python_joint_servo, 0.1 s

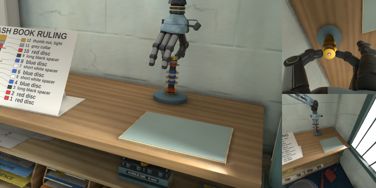R joints 4 61 -34 66 34 62 141, 853 -308 167, 0 0 -100, -100 1 0, 33, tips 0 -29 158, 30 95 176, 0 27 160, -30 95 176. Torso joints 661. Base. Camera -73 -927 385, 73 61 -32, 65 -76 5
arm.servo_j([0.072, 1.069, -0.595, 1.158, 0.594, 1.078, 2.458])
arm.gripper.move(0.033)
arm.move_thumb(0.000, -0.029, 0.158)
arm.move_index(0.030, 0.095, 0.176)
arm.move_middle(0.000, 0.027, 0.160)
arm.move_ring(-0.030, 0.095, 0.176)
torso.move(0.661)
base.move(0.000, 0.000, 0.000)

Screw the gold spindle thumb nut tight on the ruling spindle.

arm.servo_j([0.109, 1.047, -0.515, 1.162, 0.518, 1.051, 2.105])
arm.gripper.move(0.035)
arm.move_thumb(0.000, -0.031, 0.158)
arm.move_middle(0.000, 0.029, 0.159)
